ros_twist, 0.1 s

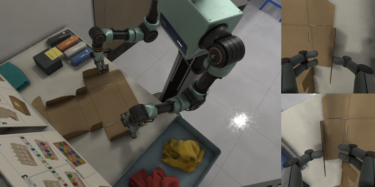R 416 -201 70, 8 15 -99, -2 99 15, 33, tips 0 -20 126, 12 31 131, -12 31 130. L 416 208 69, 7 -15 -99, 1 99 -15, 33, tips 0 19 125, 12 -31 131, -12 -31 131. Base. Camera 642 524 1080, -32 -40 -86, -89 45 12

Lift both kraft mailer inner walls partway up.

right_twist: {linear: {x: 0.006, y: 0.011, z: 0.003}, angular: {x: 0.00, y: 0.00, z: 0.00}}
right_gripper: {position: 0.042}
right_thumb: {thumb_x: 0.000, thumb_y: -0.029, thumb_z: 0.006}
right_index: {index_x: 0.000, index_y: 0.000, index_z: 0.000}
right_middle: {middle_x: 0.000, middle_y: 0.000, middle_z: 0.000}
left_twist: {linear: {x: 0.000, y: 0.000, z: 0.000}, angular: {x: 0.00, y: 0.00, z: 0.00}}
left_gripper: {position: 0.043}
left_thumb: {thumb_x: 0.000, thumb_y: 0.031, thumb_z: 0.006}
left_index: {index_x: 0.000, index_y: 0.000, index_z: 0.000}
left_middle: {middle_x: 0.000, middle_y: 0.000, middle_z: 0.000}
cmd_vel: {linear: {x: 0.000, y: 0.000}, angular: {z: 0.00}}
